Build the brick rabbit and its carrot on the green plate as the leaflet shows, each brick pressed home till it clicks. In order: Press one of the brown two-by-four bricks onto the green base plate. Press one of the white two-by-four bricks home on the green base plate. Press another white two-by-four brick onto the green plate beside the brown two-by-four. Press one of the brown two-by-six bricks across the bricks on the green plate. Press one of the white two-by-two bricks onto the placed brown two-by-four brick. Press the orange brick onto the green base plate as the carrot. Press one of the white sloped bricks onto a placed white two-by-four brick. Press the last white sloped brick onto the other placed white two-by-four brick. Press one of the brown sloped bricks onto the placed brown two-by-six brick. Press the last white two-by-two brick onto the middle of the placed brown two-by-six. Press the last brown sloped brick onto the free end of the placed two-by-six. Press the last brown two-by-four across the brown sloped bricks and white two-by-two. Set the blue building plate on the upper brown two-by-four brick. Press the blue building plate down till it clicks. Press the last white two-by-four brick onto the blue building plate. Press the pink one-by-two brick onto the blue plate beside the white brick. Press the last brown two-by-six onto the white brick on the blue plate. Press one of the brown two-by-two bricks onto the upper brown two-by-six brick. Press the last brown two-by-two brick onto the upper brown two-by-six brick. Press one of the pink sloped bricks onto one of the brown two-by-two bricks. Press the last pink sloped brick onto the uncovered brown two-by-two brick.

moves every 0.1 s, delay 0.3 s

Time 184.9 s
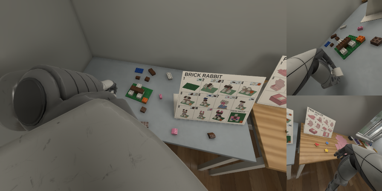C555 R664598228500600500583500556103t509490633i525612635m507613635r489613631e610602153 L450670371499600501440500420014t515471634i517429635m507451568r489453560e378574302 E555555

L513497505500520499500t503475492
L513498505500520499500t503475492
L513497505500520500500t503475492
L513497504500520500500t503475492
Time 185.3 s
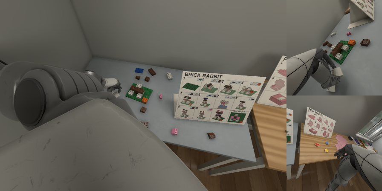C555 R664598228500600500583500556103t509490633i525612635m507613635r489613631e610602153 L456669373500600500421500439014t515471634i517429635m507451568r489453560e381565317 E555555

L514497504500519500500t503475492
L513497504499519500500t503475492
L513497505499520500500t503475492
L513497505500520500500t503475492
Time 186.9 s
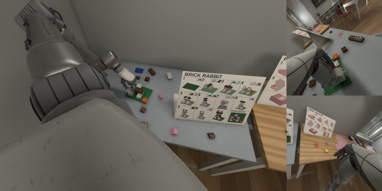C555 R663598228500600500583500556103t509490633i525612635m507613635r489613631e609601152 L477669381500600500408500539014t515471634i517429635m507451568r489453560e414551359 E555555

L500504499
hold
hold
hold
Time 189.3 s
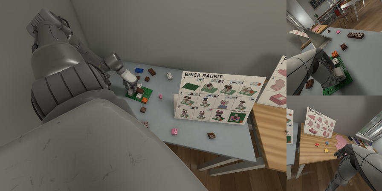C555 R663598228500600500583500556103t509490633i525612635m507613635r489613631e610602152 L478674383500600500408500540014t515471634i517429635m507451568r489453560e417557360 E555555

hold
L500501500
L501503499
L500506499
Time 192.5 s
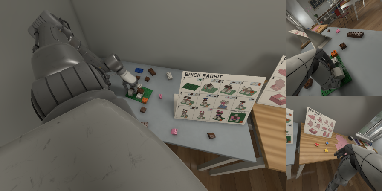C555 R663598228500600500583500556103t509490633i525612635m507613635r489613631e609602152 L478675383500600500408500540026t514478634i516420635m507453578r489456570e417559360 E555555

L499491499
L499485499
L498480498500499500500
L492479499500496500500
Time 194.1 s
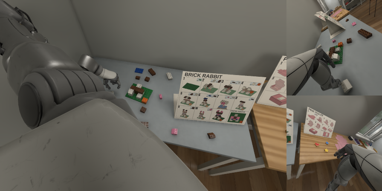C555 R664598228500600500583500556103t509490633i525612635m507613635r489613631e610602152 L449667383500600499401500486025t514478634i516420636m507453580r489456571e397544345 E555555

L498510499
L500505498
hold
L500499499
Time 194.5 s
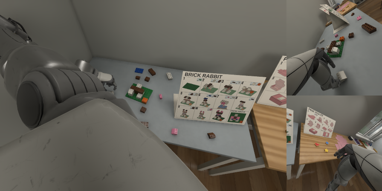C555 R664598228500600500583500556103t509490633i525612635m507613635r489613631e610601152 L443672383500600500403500476025t514478634i516420636m507453580r489456571e392549339 E555555

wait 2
L500502499
L500506499
L499510499
L499512499
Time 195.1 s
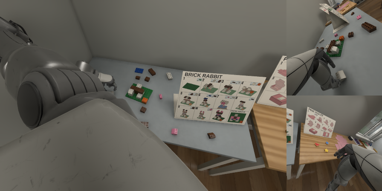C555 R664598228500600500583500556103t509490633i525612635m507613635r489613631e610601152 L443673383500600500403500476025t514478634i516420636m507453580r489456571e392551339 E555555

L500511499
L500509499
L500506499
L500504499
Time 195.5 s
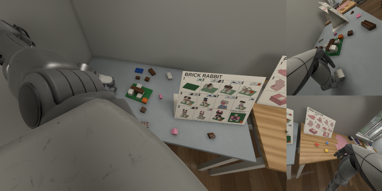C555 R664598228500600500583500556103t509490633i525612635m507613635r489613631e610601152 L443678383500600500403500476025t514478634i516420636m507453580r489456571e393556339 E555555

L500502499
hold
hold
hold
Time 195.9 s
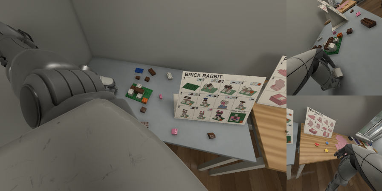C555 R664598228500600500583500556103t509490633i525612635m507613635r489613631e610601152 L443681383500600500403500476025t514478634i516420636m507453580r489456571e393558339 E555555

Lt500497500i500504500
Lt501495500i500505500
Li500505500
Lt501496500i500506500
Lt501497500i500505500
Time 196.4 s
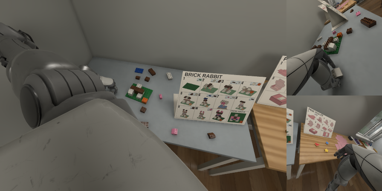C555 R664598228500600500583500556103t509490633i525612635m507613635r489613631e610601152 L443681383500600501403500476021t514476634i516423636m507453580r489456571e393558339 E555555

Lt500497500i500506500
Lt500496499i500505498
Lt501487497i502514496m500500497r500500498
L499500499t502477493i504522492r500500497
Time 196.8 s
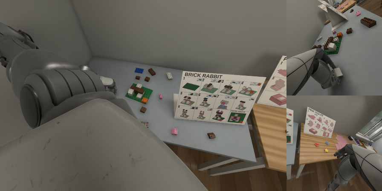C555 R664598228500600500583500556103t509490633i525612635m507613635r489613631e610601152 L443681383500600501403500476016t515473634i516428636m507453580r489456571e393558339 E555555

Lt502475492i504524492m500500496r500500497
Lt502475492m500500497r500500497
Lt502476492i503524491m500500497r500500497
Lt502476492m500500497r500500497
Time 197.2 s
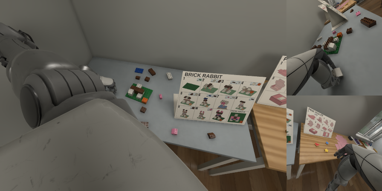C555 R664598228500600500583500556103t509490633i525612635m507613635r489613631e610601152 L443681383500600501403500476014t515472634i517430635m507453577r489456568e393559339 E555555

Lt502476492m500500497r500499497
Lt502476492m500500497r500499497
Lt502476492m500500497r500499497
L500497499t502476492m500500497
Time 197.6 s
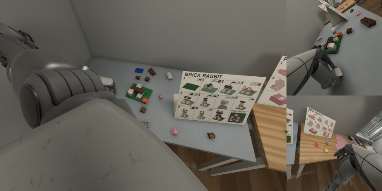C555 R664598228500600500583500556103t509490633i525612635m507613635r489613631e610601152 L443681383500600501403500476013t515471634i516430635m507453573r489456565e393559339 E555555

L500494499t502476492m500499498r500499498
L500489499t502476492m500499498
L501482499t502476492m500499499r500499499
L507478498500502500500t502476492
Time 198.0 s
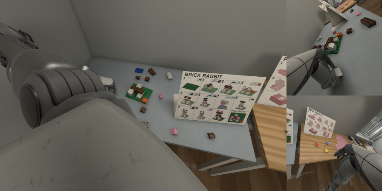C555 R664598228500600500583500556103t509490633i525612635m507613635r489613631e610601152 L443680383500600500403500476014t515471633i516430635m507453569r489455561e393558339 E555555

L514476496499505500500t501476492
L525478495500510500500t501476492
L535482493500514500500t501476492
L542485492500517500500t501476492
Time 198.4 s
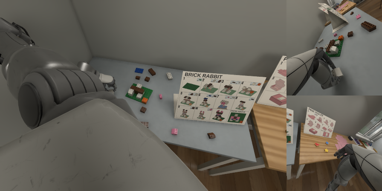C555 R664598228500600500583500556103t509490633i525612635m507613635r489613631e610601152 L446673382500600500402500479014t515471633i516430635m507452568r489454560e393550340 E555555

L545486492500518500500t501476492
L546486492500519499500t501476492
L547486491499519499500t501476492
L546486491499519500500t501476492
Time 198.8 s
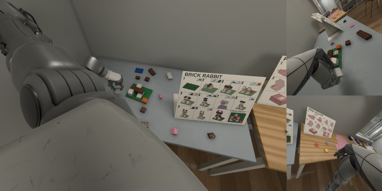C555 R664598228500600500583500556103t509490633i525612635m507613635r489613631e610601152 L459667380500600501400500498014t515471633i516430635m507452568r489454560e399546346 E555555

L546487491500518500500t501476492
L541491492500517500500t501476492
L534498493499514500500t501476492
L523507495499510500500t501476492
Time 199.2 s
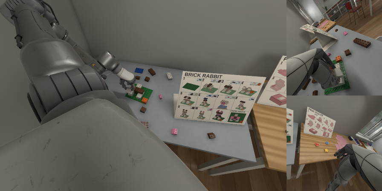C555 R663598228500600500583500556103t509490633i525612635m507613635r489613631e610601152 L481661376500600501404500527014t515471633i516430635m507452568r489454560e413543358 E555555

L513516497499505499500t501476492
L505521497t501476492
L501521498t501476492
L500517499t501476492
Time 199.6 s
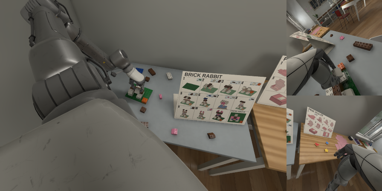C555 R663598228500600500583500556103t509490633i525612635m507613635r489613631e609601152 L491663375500600501409499540014t515471633i516430635m507452568r489454560e419546362 E555555

L500512499t501476492
L500506498t501476492
L499502499t501476492
Lt501476492
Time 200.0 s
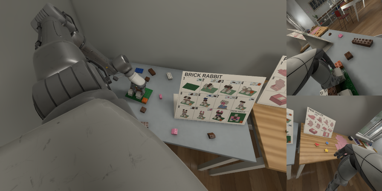C555 R663598228500600500583500556103t509490633i525612635m507613635r489613631e610601152 L492671374501600500409501541014t515471633i516430635m507452568r489454560e420555363 E555555

Lt501476492
Lt501476492
Lt500476492
Lt500476492
Lt500476492
Lt500476492
L500499500500501500500t500476492
L501500502t500476492
L501501503t500476492
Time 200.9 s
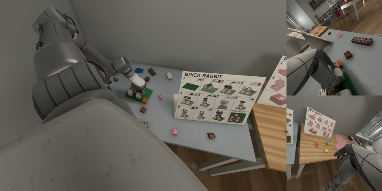C555 R663598228500600500583500556103t509490633i525612635m507613635r489613631e609601152 L492672374500600500409500541014t515471633i516430635m507452568r489454560e421557362 E555555

L502502503501500500500t500476492
L501502502t500476492
L501501501t500476492
L500501500t500476492
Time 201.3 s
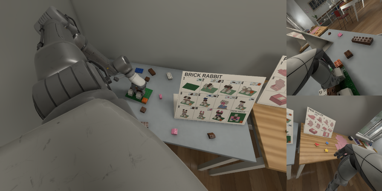C555 R663598228500600500583500556103t509490633i525612635m507613635r489613631e609601152 L492673375500600500409500542014t515471633i516430635m507452568r489454560e421557363 E555555

L501500499t500476492
Lt500476492
L500499497t500476492
L498499498t500476492
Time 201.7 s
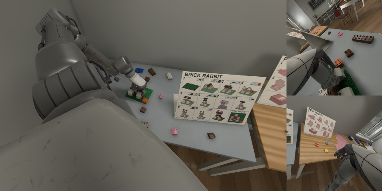C555 R663598228500600500583500556103t509490633i525612635m507613635r489613631e609601152 L493674376500600501409500542014t515471633i516430635m507452568r489454560e422558363 E555555

L497500499t500476492
L498500501t500476492
Lt500476492
L500501500t500476492
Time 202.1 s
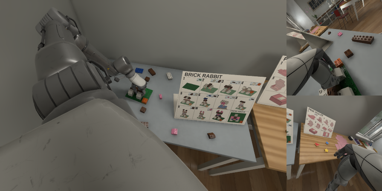C555 R663598228500600500583500556103t509490633i525612635m507613635r489613631e609601152 L492674376500600501409500542014t515471633i516430635m507452568r489454560e422558363 E555555

L501504499t500476492
L500507499t500476492
L500509499t500476493
L500509499t500476493
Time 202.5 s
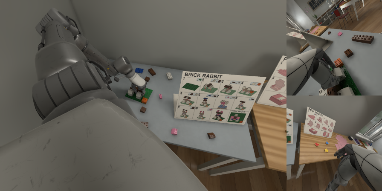C555 R663598228500600500583500556103t509490633i525612635m507613635r489613631e609601152 L492674376500600501409500542014t515472633i516430635m507452568r489454560e422559363 E555555

Lt500475493i504523492
L499506499t502475493
L499504499t502475493i504523492
L499503499t502475493
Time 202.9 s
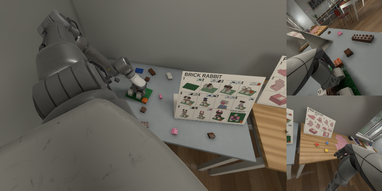C555 R664598228500600500583500556103t509490633i525612635m507613635r489613631e610602153 L493675377500600501409500541014t515472633i516431634m507452568r489454560e422560364 E555555

L499502499t502475493
Lt502475493
Lt502475493
L500502499t502475493
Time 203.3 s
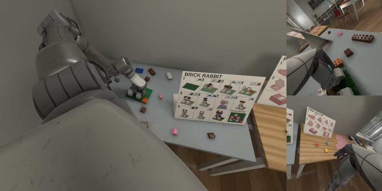C555 R663598228500600500583500556103t509490633i525612635m507613635r489613631e609601152 L492675376500600501409500541014t515472634i516431635m507452568r489454560e422560363 E555555

Lt502475493
Lt502475493
Lt501487497i502512497
L499501499t500500499i500501500
Lt500501500i500499500
L500500500
L500499499t500501500i500500499
L500498499i500499500
L499496499t499504500i500495500m500500501r500500501
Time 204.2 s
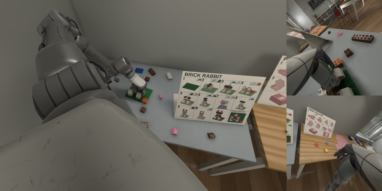C555 R663598228500600500583500556103t509490633i525612635m507613635r489613631e609601152 L492675376500600501409500542018t515474634i516429635m507452568r489454560e422560363 E555555

L499493499t499504500i500493500m500501506r500502505
L500489498t500503500i500494500m500502508r500501506
L501483498m499501508r500501506
L504480494i500499501m499500506r500501506
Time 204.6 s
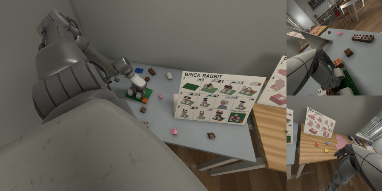C555 R663598228500600500583500556103t509490633i525612635m507613635r489613631e609601152 L492675376500600501409500542020t514476634i516427635m507452568r489454560e422559363 E555555

L509480487500498500500
L517484476500496500500r500501503
L525490466500495500500
L531495459499494500500
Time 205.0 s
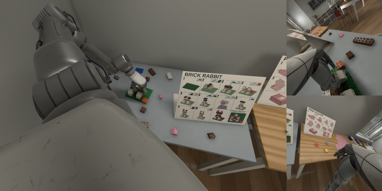C555 R663598228500600500583500556103t509490633i525612635m507613635r489613631e609601152 L494668375500600501409500541025t514479634i516420635m507454579r489456569e421552363 E555555

L535498456499493500500
L537498455500493500500
L538498456500493500500
L540498458500493499500
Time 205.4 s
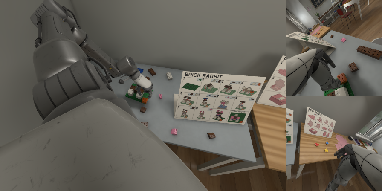C555 R663598228500600500583500556103t509490633i525612635m507613635r489613631e610601152 L504665361500600500406500534025t514479634i516420636m506454579r489457571e424552365 E555555

L541499460500492499500
L542499461500492500500
L543500462500492500500
L545501465500493500500
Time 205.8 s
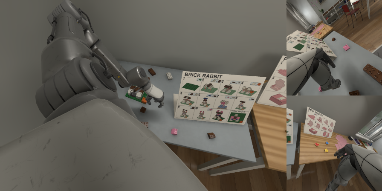C555 R663598228500600500583500556103t509490633i525612635m507613635r489613631e609601152 L518665346500600500403500525025t514479634i516420636m506454579r489457571e434555369 E555555

L547502468500493500500
L549502471500493499500e553528500
L550503473500492499500
L552503476501492500500
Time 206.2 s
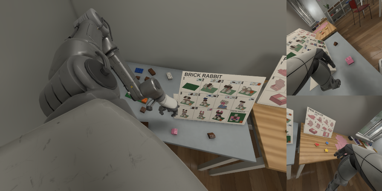C555 R663598228500600500583500556103t509490633i525612635m507613635r489613631e609601152 L536665331499600500401499514025t514479634i516420636m506454579r489457571e451564373 E555555

L552503478501493500500
L553503480501493499500e553522487
L553504482500492499500e552519484
L554504484500492499500e551516482
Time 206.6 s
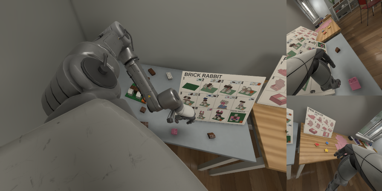C555 R663598228500600500583500556103t509490633i525612635m507613635r489613631e609601152 L559667319499600500400499502025t514479634i516420636m506454579r489457571e477578371 E555555

L553504485500493499500
L547505487501494499500
L538507490501495499500
L525508494500496499500
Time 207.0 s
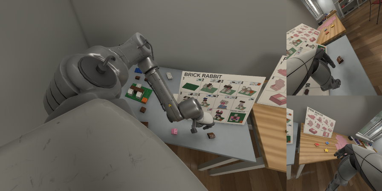C555 R663598228500600500583500556103t509490633i525612635m507613635r489613631e609601152 L581669312499600500400499492025t514479634i516420636m506454579r489457571e498585364 E555555

L513507497
L504504499
L500501500
hold
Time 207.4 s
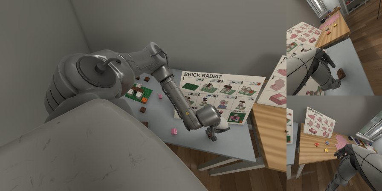C555 R663598228500600500583500556103t509490633i525612635m507613635r489613631e608601152 L595672309499600500401499485025t514479634i516420636m506454579r489457571e507589358 E555555

hold
hold
hold
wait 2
L498500501
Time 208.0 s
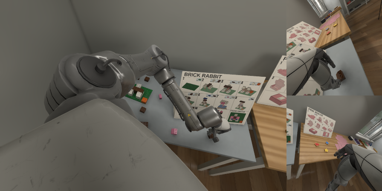C555 R663598228500600500583500556103t509490633i525612635m507613635r489613631e609601152 L596673308500600500401500485025t514479634i516420636m506454579r489457571e507590358 E555555

hold
L498500501
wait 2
L499502500
L499506500
L499510500500501500500e504503496
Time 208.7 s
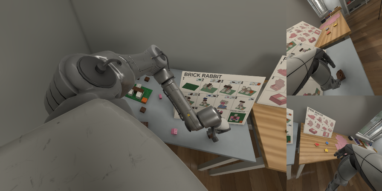C555 R663598228500600500583500556103t509490633i525612635m507613635r489613631e609601152 L596673309500600500401500485025t514479634i516420636m506454579r489457571e507590358 E555555

L500512500
L500511500
L499510500
L499506500
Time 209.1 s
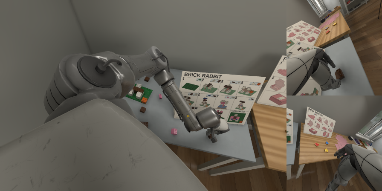C555 R663598228500600500583500556103t509490633i525612635m507613635r489613631e609601152 L596677309500600500401500486025t514479634i516420636m506454579r489457571e507591357 E555555

L498505500
hold
L499500500501500500500
hold
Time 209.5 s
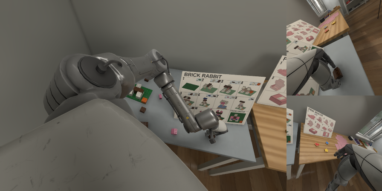C555 R663598228500600500583500556103t509490633i525612635m507613635r489613631e609602152 L596680309500600500401500486025t514479634i516420636m506454579r489457571e507593355 E555555

hold
Lt500499501i500503500
Lt501496501i500506500
L499500500i500506500
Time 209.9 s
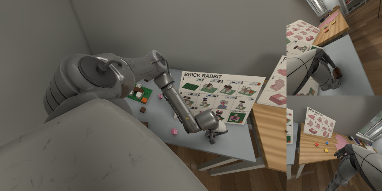C555 R663598228500600500583500556103t509490633i525612635m507613635r489613631e608602152 L596681309500600501401500486025t514479634i516420636m506454579r489457571e507594355 E555555

Lt501495500i500506500
Lt501495500i500506500
Lt501495500i500506500
Lt500496499i500505499
Lt501486496i502514495m500499498r500499498
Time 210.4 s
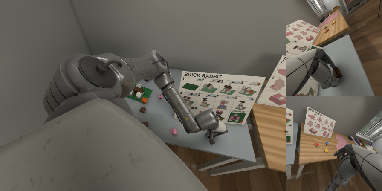C555 R663598228500600500583500556103t509490633i525612635m507613635r489613631e609602152 L596681309500600501401500486017t515474634i517427636m506454579r489457571e507594355 E555555

Lt502477493i503523492m500500496r500500497
Lt502474492i504525491r500500497
Lt502474492i504525491m500500497r500500497
Lt502474492m500500497r500500497
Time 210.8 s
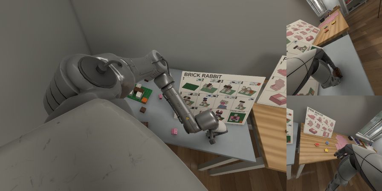C555 R663598228500600500583500556103t509490633i525612635m507613635r489613631e609602152 L596681309500600501401500486015t515472634i517430635m507453578r489456570e507594355 E555555

L498500500t502474492m500500497r500500497
Lt502474492m500500497r500499497
Lt502474492m500500497r500499497
Lt502474492m500500497r500499497
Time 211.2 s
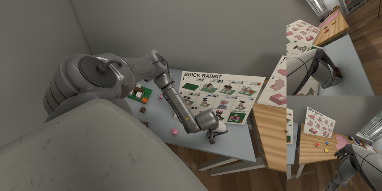C555 R663598228500600500583500556103t509490633i525612635m507613635r489613631e609602152 L596681309500600501401500486014t515472634i516430635m507453574r489456566e507594355 E555555

L499498500t502474492m500499497
L499496500t502474492r500499498
L499493500t502474492m500499498
L496488501500502500500t502474492r500498499
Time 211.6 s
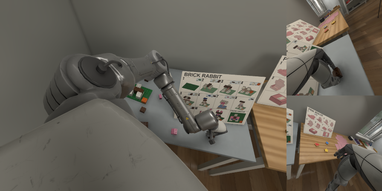C555 R663598228500600500583500556103t509490633i525612635m507613635r489613631e609602152 L596681309500600501401500486014t515472634i516430635m507453570r489455562e507594355 E555555

L491484503500504500500t502474492
L482483506500508500500t502474492
L473485508499512500500t502474492e483477521
L466487511499516500500t502474492
